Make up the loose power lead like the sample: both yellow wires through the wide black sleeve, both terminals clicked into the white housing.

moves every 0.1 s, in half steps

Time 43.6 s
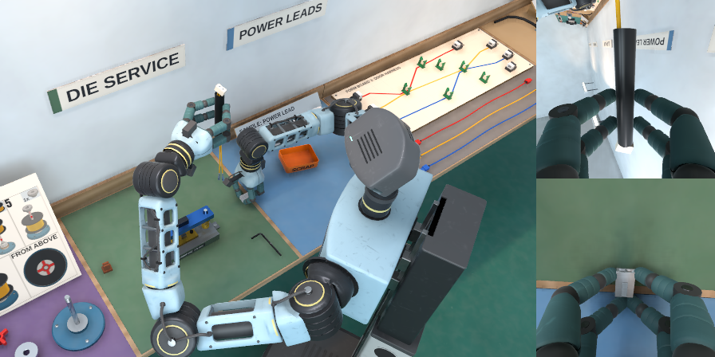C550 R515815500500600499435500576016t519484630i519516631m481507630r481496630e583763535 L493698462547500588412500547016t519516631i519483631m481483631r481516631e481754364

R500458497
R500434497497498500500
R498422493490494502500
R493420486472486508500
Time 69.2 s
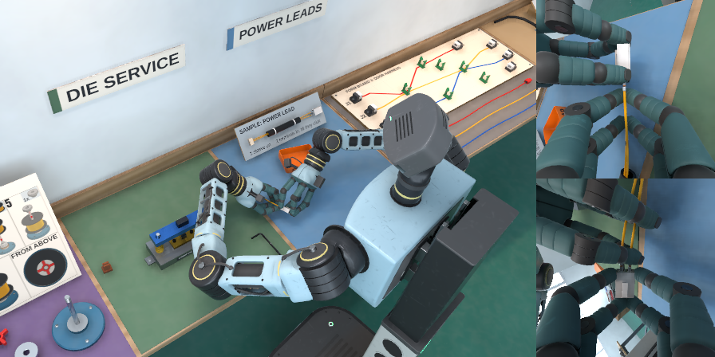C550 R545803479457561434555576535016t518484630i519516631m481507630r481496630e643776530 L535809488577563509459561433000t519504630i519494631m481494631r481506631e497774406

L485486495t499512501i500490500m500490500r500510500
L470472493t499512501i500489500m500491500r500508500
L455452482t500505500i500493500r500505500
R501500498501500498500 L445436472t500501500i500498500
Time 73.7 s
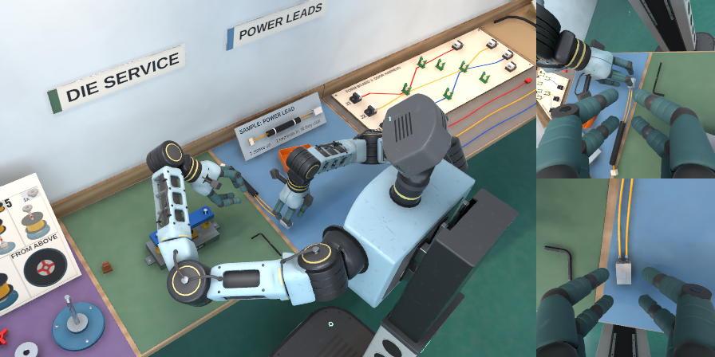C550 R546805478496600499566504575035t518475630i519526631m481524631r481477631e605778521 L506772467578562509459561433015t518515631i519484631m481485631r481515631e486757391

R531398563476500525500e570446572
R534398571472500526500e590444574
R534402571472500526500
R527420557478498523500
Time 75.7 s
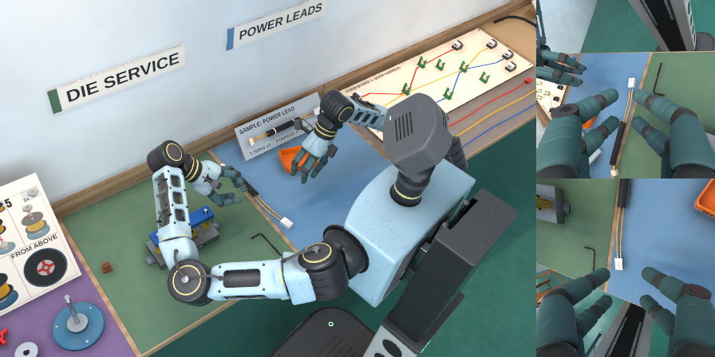C550 R553780494474594477562535571034t518475630i519525631m481525631r481476631e626768535 L506772467577563509459561433015t518515631i519484631m481485631r481515631e486757391

done
